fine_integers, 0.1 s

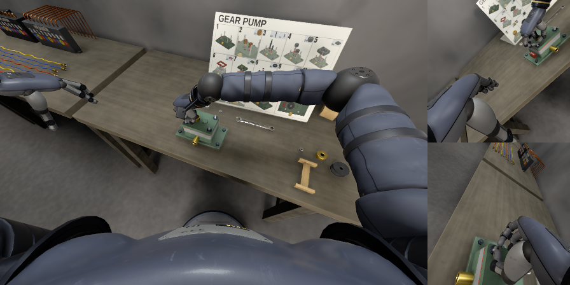R 494 118 955, 0 4 -100, 58 82 3, 3, tips 18 34 106, 18 58 108, 7 45 62, -10 43 56, -22 42 51. L 400 399 1093, 0 0 -100, -87 50 0, 96, tips 15 12 123, 21 -106 124, 4 -106 125, -13 -107 122, -28 -104 102. Base. Head 1 58. Camera 119 2 1404, 52 1 -85, 2 -100 0
49420,11832,95451,-9470,-29762,-641,289,1773,3354,10637,1834,5769,10797,669,4517,6239,-1005,4308,5581,-2197,4193,5050,40018,39931,109290,15760,-27176,52,9600,1509,1201,12308,2107,-10566,12423,401,-10619,12530,-1251,-10690,12154,-2811,-10437,10222,0,0,0,225,10188

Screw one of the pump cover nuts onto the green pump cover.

49404,11867,95139,-9474,-29755,-639,0,1816,3944,10367,1971,5108,10492,672,4480,6276,-1034,4246,5607,-2159,4194,5041,40027,39928,109287,15760,-27178,50,9600,1509,1201,12308,2107,-10565,12424,401,-10619,12530,-1251,-10691,12154,-2811,-10437,10222,12,1,-4,225,10188
